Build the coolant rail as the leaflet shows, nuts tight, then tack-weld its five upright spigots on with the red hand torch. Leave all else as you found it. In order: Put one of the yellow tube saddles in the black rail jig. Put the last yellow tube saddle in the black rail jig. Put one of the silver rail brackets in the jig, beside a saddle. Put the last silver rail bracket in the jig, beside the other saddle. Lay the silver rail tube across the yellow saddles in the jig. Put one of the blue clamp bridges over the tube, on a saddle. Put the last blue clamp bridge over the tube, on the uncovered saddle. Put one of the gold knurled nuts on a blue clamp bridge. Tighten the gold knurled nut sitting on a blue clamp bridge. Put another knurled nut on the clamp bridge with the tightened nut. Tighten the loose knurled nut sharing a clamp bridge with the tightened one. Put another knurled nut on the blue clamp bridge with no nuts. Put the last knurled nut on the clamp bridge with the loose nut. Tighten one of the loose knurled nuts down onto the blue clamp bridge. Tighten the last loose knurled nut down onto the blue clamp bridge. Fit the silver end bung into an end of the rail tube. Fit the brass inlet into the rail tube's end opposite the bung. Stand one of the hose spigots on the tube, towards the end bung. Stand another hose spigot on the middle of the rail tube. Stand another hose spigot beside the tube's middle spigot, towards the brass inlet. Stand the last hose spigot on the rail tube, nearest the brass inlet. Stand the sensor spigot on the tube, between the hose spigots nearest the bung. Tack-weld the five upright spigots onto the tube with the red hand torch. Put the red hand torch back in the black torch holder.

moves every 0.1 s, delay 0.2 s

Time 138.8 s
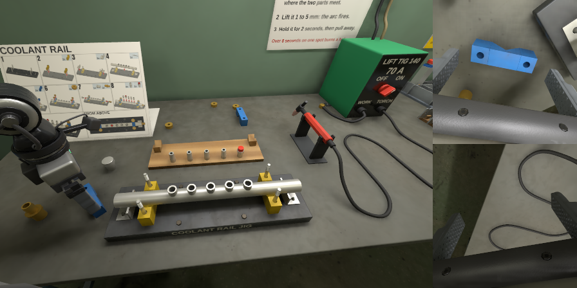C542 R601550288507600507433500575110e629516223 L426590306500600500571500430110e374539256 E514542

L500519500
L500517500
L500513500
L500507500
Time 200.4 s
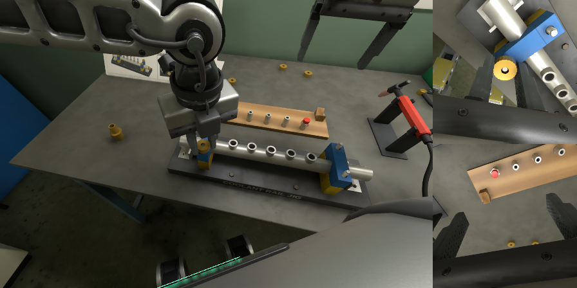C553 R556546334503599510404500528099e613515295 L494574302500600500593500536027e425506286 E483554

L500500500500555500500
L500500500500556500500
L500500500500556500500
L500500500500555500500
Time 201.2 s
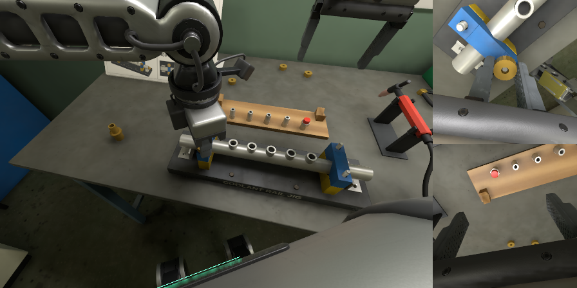C553 R556546334503599510404500528099e613515295 L494574302500600500526500404027e424513287 E483554

L501500500500556500500
L501500499500555500500
L501500499499555500500
L500500499499556500500
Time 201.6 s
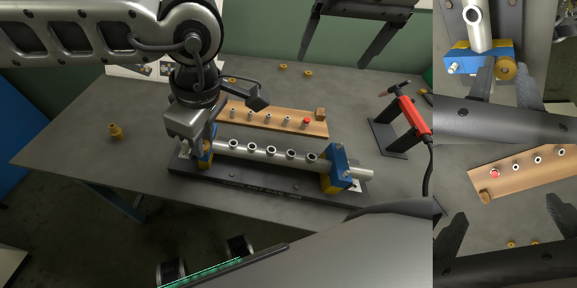C553 R556546334503599510404500528099e613515295 L494574303500600501445500417027e424517288 E483554

L500500499500557500500e499502500
L500500499500557501500
L500500500500557501500
L500500500499557500500
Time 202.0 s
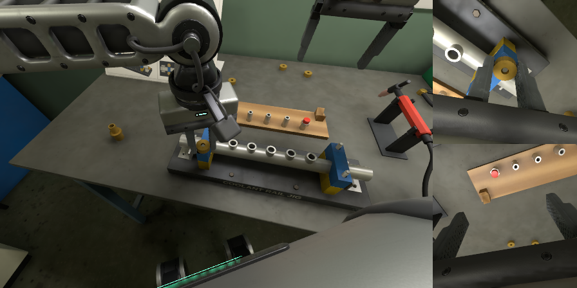C553 R556546334503599510404500528099e613515295 L494574302500600500403500475028e423519288 E483554

L500500500500558500500
L500500500500557500500
L500501500500551500500
L500501500500531500500
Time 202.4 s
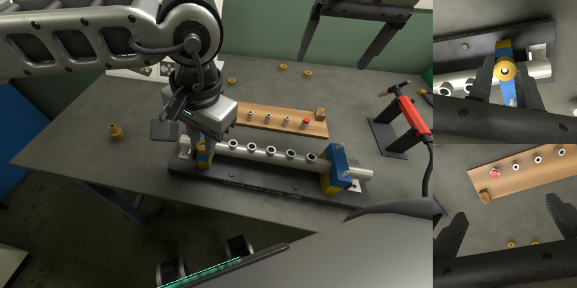C553 R556546334503599510404500528099e613516295 L494574302500600500425500566027e423521288 E483554

L500500500500511500500
hold
hold
L500500500500500500512
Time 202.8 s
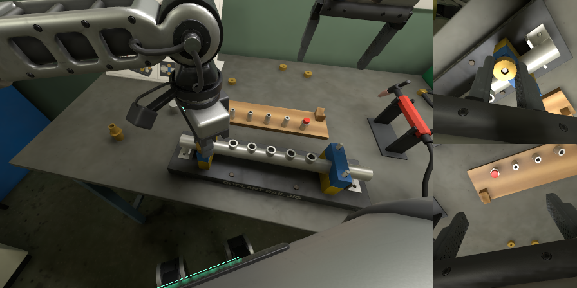C553 R556546334503599510404500528099e613515295 L494574302500600500455500589027e423522288 E483554

hold
hold
hold
hold
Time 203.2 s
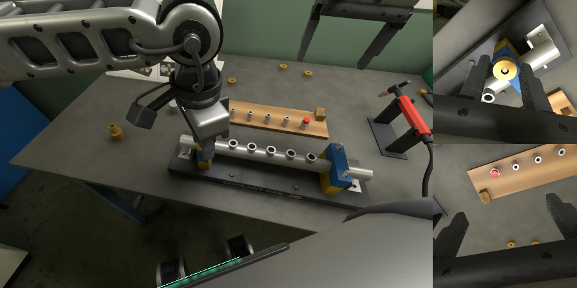C553 R556546334503599510404500528099e613515295 L494574302500600500455500589039e423522288 E483554

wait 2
L500500500500500500497
L500500500500494500500
L500500500500473500500
L500500500500452500500
L500499500500443500500
L500499500500442500500
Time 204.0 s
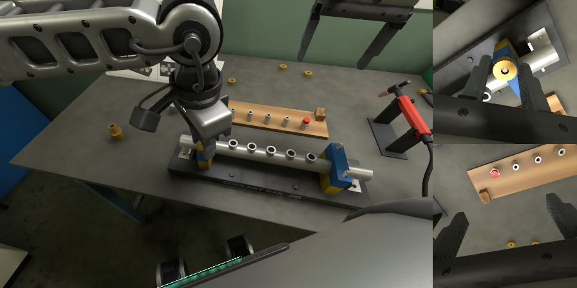C553 R556546334503599510404500528099e613515295 L494574302500600500439500579036e423522288 E483554

L500500500500442500500e500492499
L500500500500442500500
L500500500500442500500
L500500500500442500500
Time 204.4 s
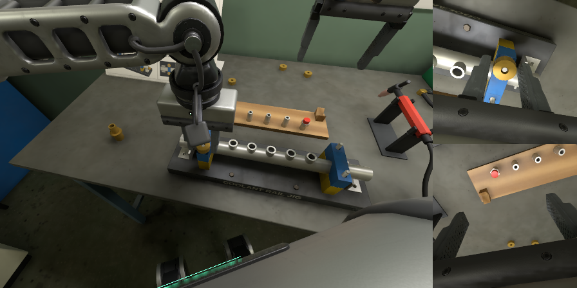C553 R556546334503599510404500528099e613515295 L494574302500600500400500503036e424519288 E483554

L500500500500442500500
L500500500500442500500
L500500500501442500500
L500500500501442500500
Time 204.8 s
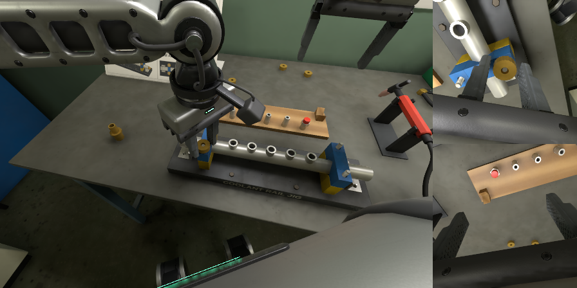C553 R556546334503599510404500528099e613515295 L494574302500600500435500424036e424517288 E483554

L500500499500442499500
L499500499500442499500e500490498
L499500500500442500500
L500500500500447500500
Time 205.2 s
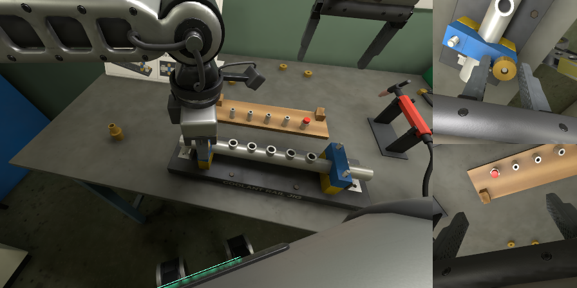C553 R556546334503599510404500528099e613515295 L494574302500600500518500402036e424514287 E483554

L501500500500469500500
L500500500500490500465
hold
L500500500
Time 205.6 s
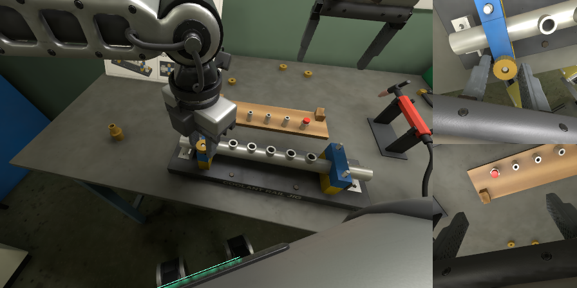C553 R556546334503599510404500528099e613515295 L494574302500600500578500437036e424511287 E483554

hold
L500500500500506500500
L500500500500528500500
L500500500500550500500
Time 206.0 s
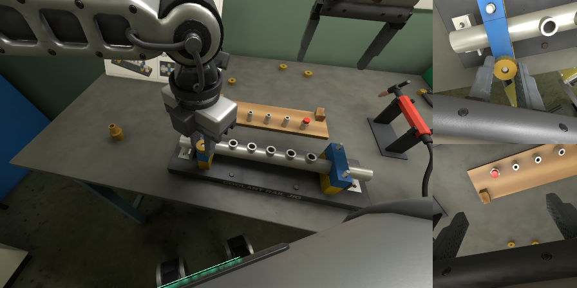C553 R556546334503599510404500528099e613516295 L494574302500600500579500439026e424511287 E483554

L500500500500558500500
L500500500500559500500
L500500500500560500500
L500500500500560500500
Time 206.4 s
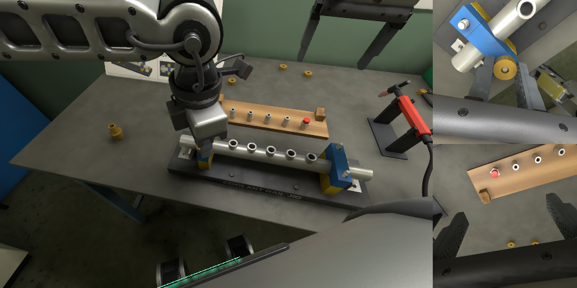C553 R556546334503599510404500528099e613516295 L494574302500600500530500405028e424514287 E483554

L500500500500559500500
L501500500500560500500
L500500500500559501500
L500500499500560500500
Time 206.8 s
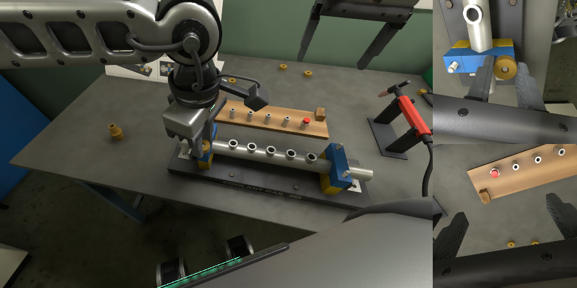C553 R556546334503599510404500528099e613515295 L494574303500600500444500417028e423517287 E483554

L500500499500560500500
L500500500500559501500e500500500
L500500500500560501500
L500500500500559500500
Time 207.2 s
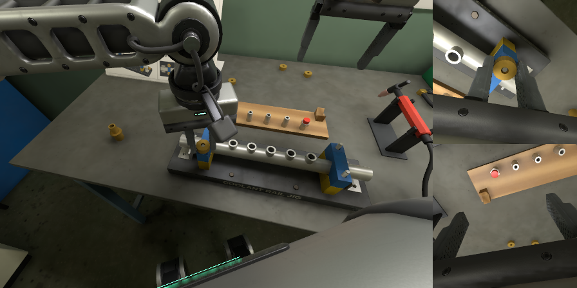C553 R556546334503599510404500528099e613515295 L494574302500600500400500491028e423520288 E483554

L500500500500560500500
L500500500500554500500
L500500500500532500500
L500500500500511500500
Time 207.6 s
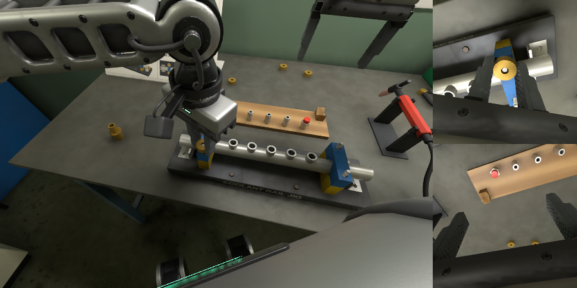C553 R556546334503599510404500528099e613515295 L494574302500600500431500572028e423521288 E483554

hold
hold
L500500500500500500511
hold
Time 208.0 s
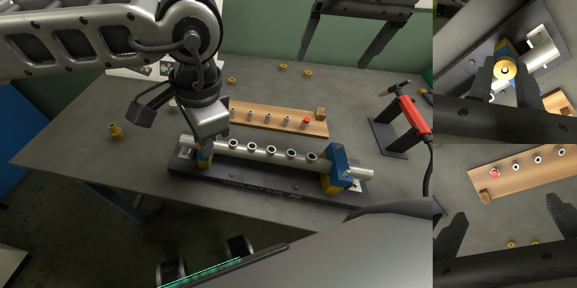C553 R556546334503599510404500528099e613515295 L494574302500600500454500589027e423522288 E483554

hold
hold
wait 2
R509500503499501500460 L500491500
R520500507499502500460 L497481499500499500500
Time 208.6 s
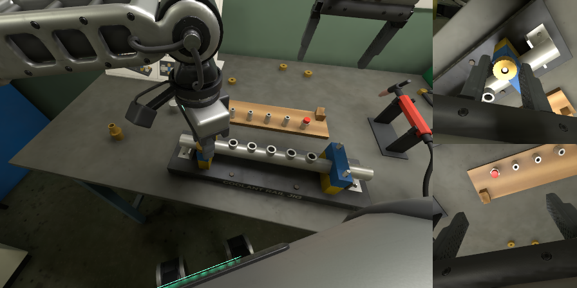C553 R556546334503599510404500528099e613515295 L494574302500600500454500589038e423522288 E483554

R534500511499503501460 L485477497501491500500
R545500514499504501483 L469477495501481500500
R552500517499505500500 L456481493501474500500
R556500519499505500500 L448487490501469500500
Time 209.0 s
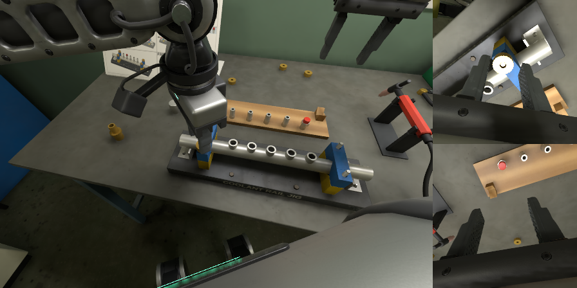C553 R564546337502600508405500531050e615518291 L491567302500600501449500586038e421518287 E483554

R554500518498505500500 L445489490502467500500
R548500515499504500500 L445489490502467500500e455493462
R535499511499503500500 L444490490501467500500e460494459
R523499507 L444490489501467500500e463496455
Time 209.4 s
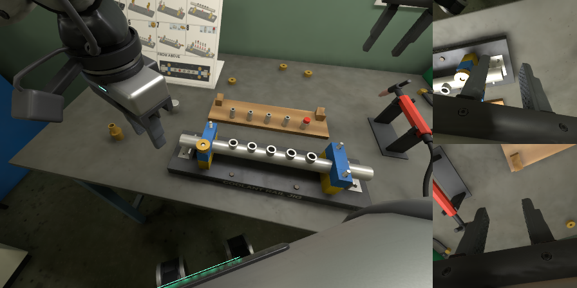C553 R588546345502600505408499538043e619522286 L470560298500600504417498555038e401515275 E483554

R511500504500501499500 L444490490502467500500
R503500502 L445490490501467500500
L445489490501468500500
L445489490502468501500
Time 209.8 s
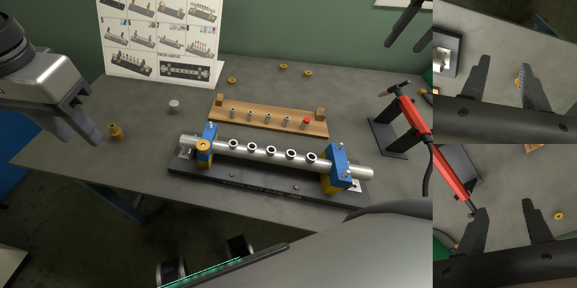C553 R599546349501600504409500541043e620522285 L445555293498600506400498507038e384514255 E483554

L445489489502467501500
L445489490501467500500
L448490490501470500500
L453491491501473501500
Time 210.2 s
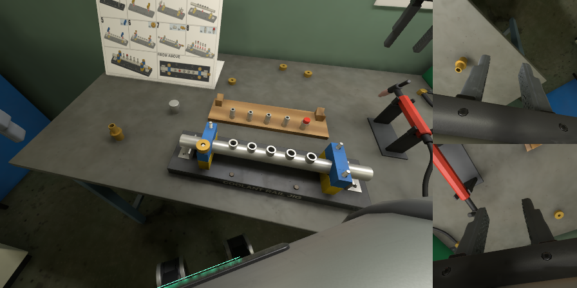C553 R599546349502600504409500541043e620522285 L420551288495600507409499458038e376516234 E483554

L465494494501479501500
L478496496501487500500
L489498498500494501500
L497499500500498501500
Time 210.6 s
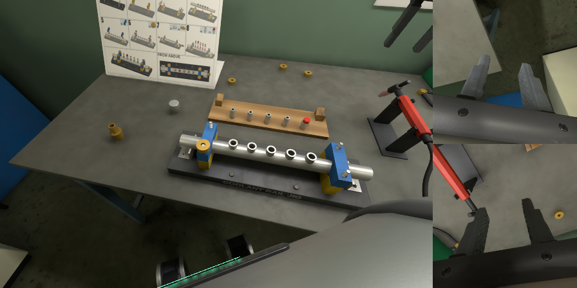C553 R599546349502600504409500541043e620522285 L400547285493600506434500425038e374519222 E483554

L500500501
hold
B500500501
B500500509
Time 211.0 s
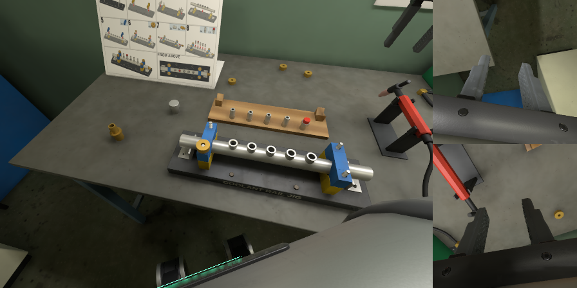C553 R599546349502600504409500541043e620522285 L397546284492599506439500421038e373519220 E483554

B500500524
R499500500 L500500499 B500500541
L499501499 B500500554
R499500501 L499500499 B500500562
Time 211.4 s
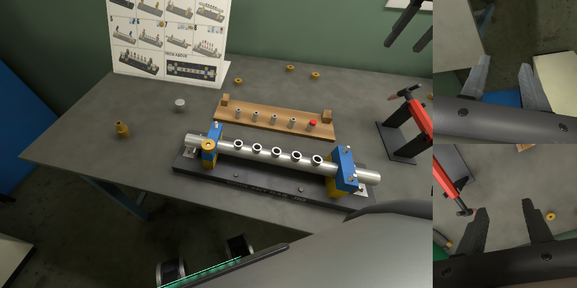C553 R599546349502600504409500541043e619522285 L397546284492599506438500421038e373519220 E483554

R499500501 B500500564
B500500562
B500500554
B500500543
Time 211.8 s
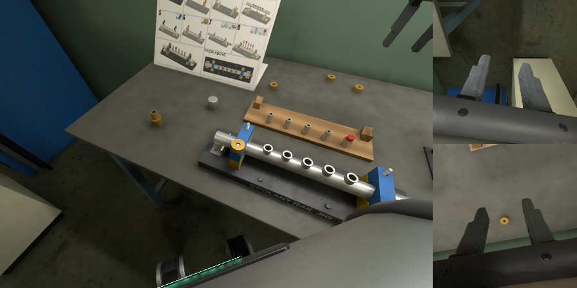C553 R599546349502600504409500541043e619522286 L397546284492599506438500421038e373520220 E483554

R501500499 B500500528
B500500511
R502500499 L501500501e500496498
Le500496498
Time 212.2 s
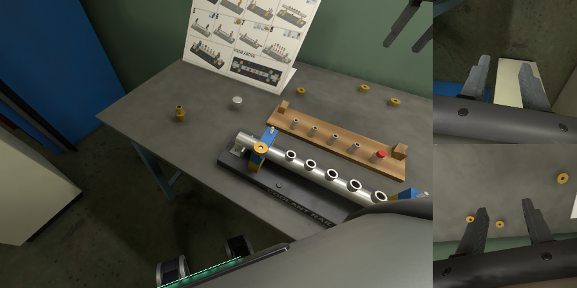C553 R599546349502600504409500541043e620522285 L397546284492599506438500421038e374520221 E483554

hold
hold
R506505502
R513512504500501500500
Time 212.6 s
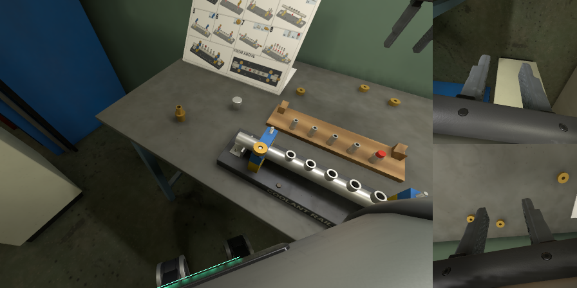C553 R599546349502600504409500541043e620522285 L397546284492599506438500421038e374519220 E483554

R521520506499502500500
R528526509499503501500
R535531511499504501500
R539535512499504500500
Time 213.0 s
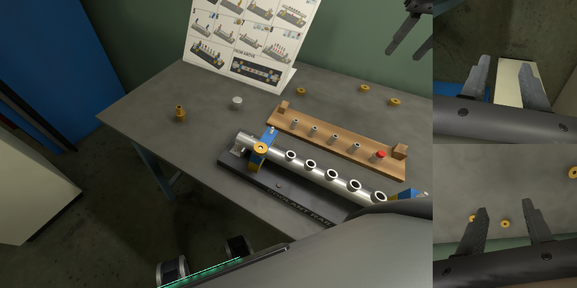C553 R606552351502600504410500543043e620524284 L397546284492599506438500421038e374519220 E483554

R540536513499503500500
R540536513499503500500
R540536513500504500500
R539535513500504500500
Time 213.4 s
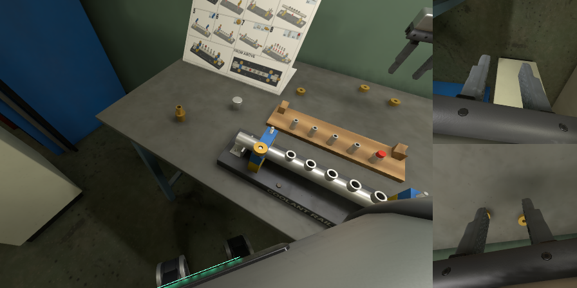C553 R623568357500600501412500548043e620525284 L397546284492599506438500421038e374519220 E483554

R535532512500503500500
R529528510500502500500
R518522507500502500500
R508516504
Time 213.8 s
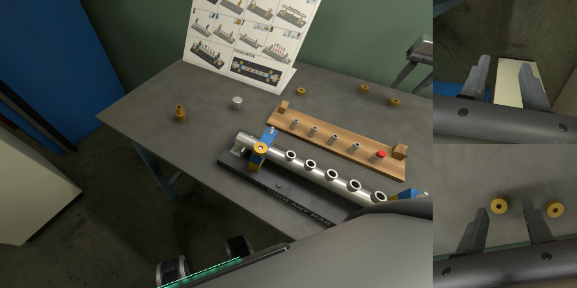C553 R640583362500600500415500553043e616526293 L397546284492599506438500421038e374519220 E483554

R502509502
hold
hold
hold
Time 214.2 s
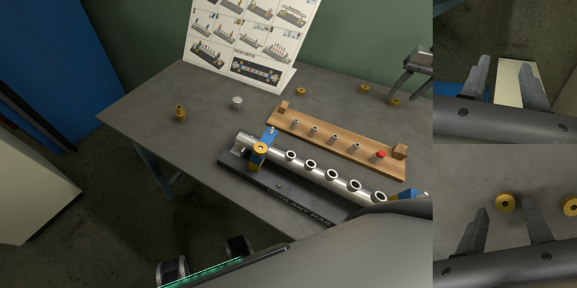C553 R643589363500600500416500554043e611529299 L397546284492599506438500421038e374519220 E483554

R500507501
R500514501
R500516501
R499514500
R500509500
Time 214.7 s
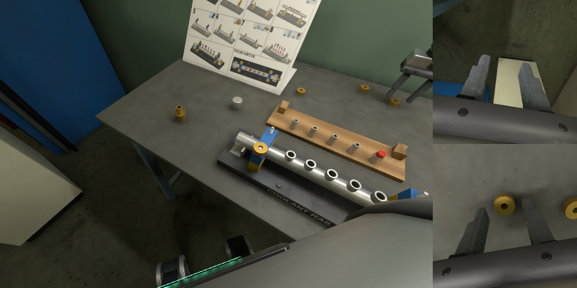C553 R643592363500600500416500554043e611530299 L397546284492599506438500421038e374519220 E483554

hold
R500500500
R500499500500500500460
R500500500500500500460
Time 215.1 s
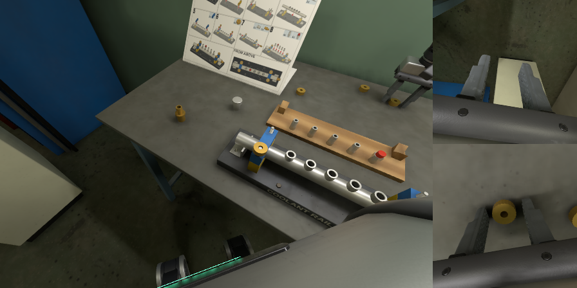C553 R643596363500600500416500554043e610532300 L397546284492599506438500421038e374519220 E483554

R500500500500500500469
hold
hold
hold
R500492500
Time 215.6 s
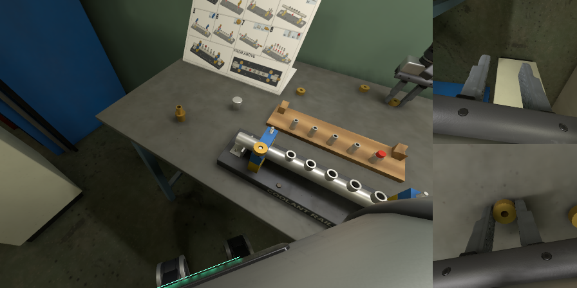C553 R643596363500600500416500554027e610532300 L397546284492599506438500421038e374519220 E483554

R498483499500499500500
R488480495500497500500
R477482491500494500500
R468484486500491500500
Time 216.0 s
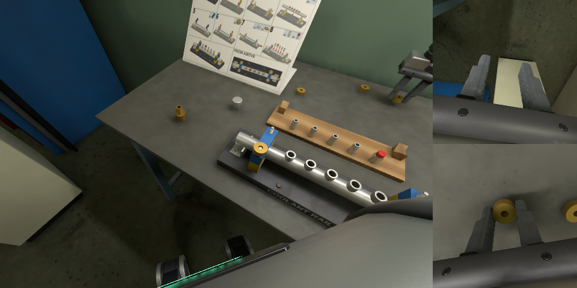C553 R642591363500600500415500553027e611530299 L397546284492599506438500421038e374519220 E483554

R459486483500489500500
R452488481499488501500
R448488479499487501500
R447488478499486501500
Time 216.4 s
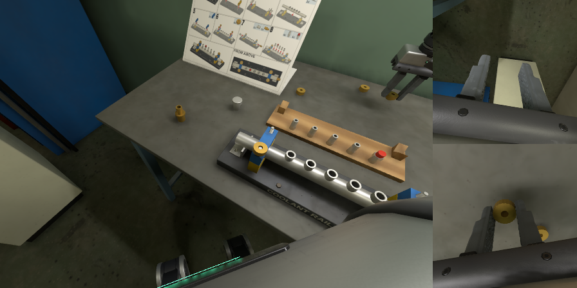C553 R627584356501600501408501540027e620528286 L397546284492599506438500421038e374519220 E483554

R446488478499485501500
R446488479499485501500
R446488479499486501500
R446488478499486501500
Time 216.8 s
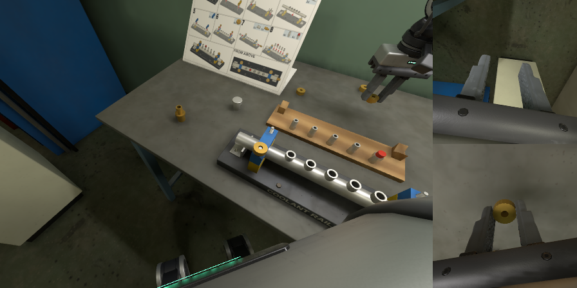C553 R606580348501600500403501522027e623528278 L397546284492599506438500421038e374519220 E483554

R446488479499485501500
R446487479500485501500
R445488478500486501500
R446488478499486500500e489491524 Le501500500
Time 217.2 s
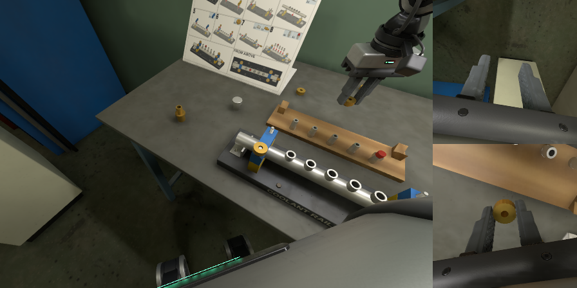C553 R580573337500600500400500498027e623527279 L397546284492599506438500421038e374518220 E483554

R445488479499485500500e484487529
R446487479499485501500e481486531
R446488478499486501500e476487534
R448488480499487501500e471484535
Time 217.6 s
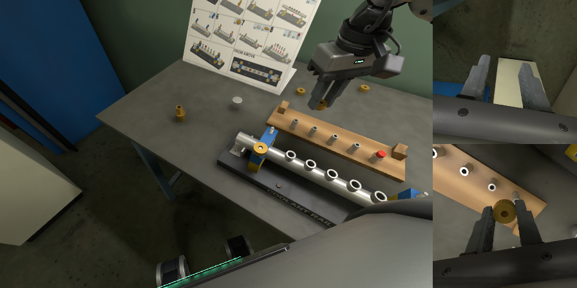C553 R556568327501600501403501476027e618524288 L397546284492599506438500421038e374519220 E483554

R453490481499487500500
R462495485499490500500
R477504491500494501500
R490509496500497501500
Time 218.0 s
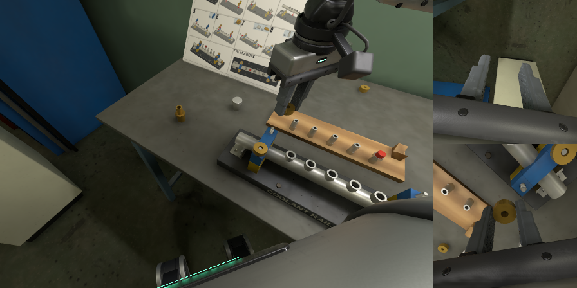C553 R535563319501600500410501457027e606518303 L397546284492599506438500421038e374519220 E483554

R497506499
R499502500
hold
hold
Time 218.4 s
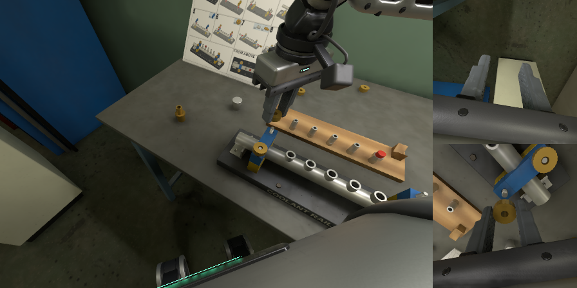C553 R530566317500600500411500454027e602517307 L397546284492599506438500421038e374519220 E483554

hold
R501502499
R501504497
R501505497
R501505497
R501505497
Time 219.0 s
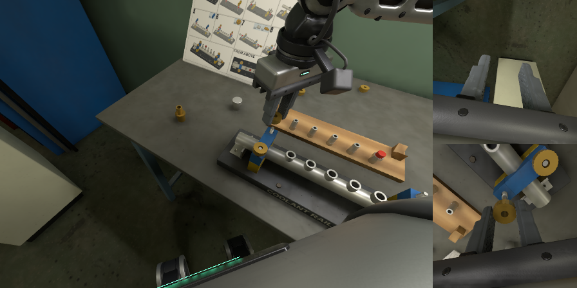C553 R531567316500600500411500454027e602518307 L397546284492599506438500421038e373519220 E483554

R501505498
R500505499
R500505499
R500505499
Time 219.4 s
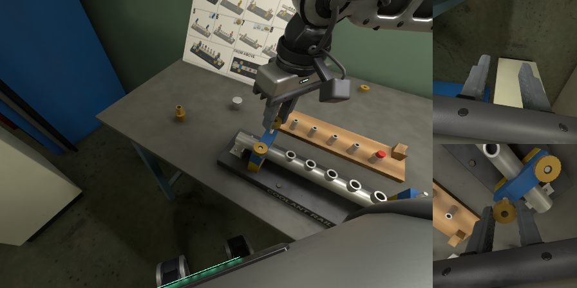C553 R531569315500600500411500454027e602519307 L397546284492599506438500421038e374519220 E483554

R500505500
R500505501
R500505500
R500503500
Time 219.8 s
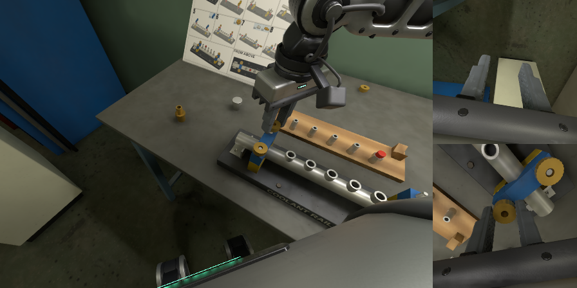C553 R531572315500600500411500454027e603520307 L397546284492599506438500421038e374519220 E483554

hold
hold
R500502501500525500500
R500502501500549500500e501496499
R500502501500557500500
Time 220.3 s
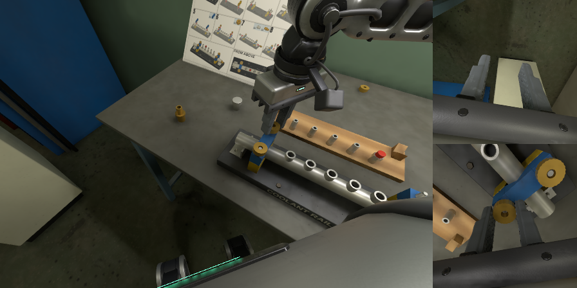C553 R531573315500600500411500454027e603520307 L397546284492599506438500421038e374519220 E483554

R500502500500559500500
R500502500500559500500
R500502500500558500500e501497499
R500502501500558500500
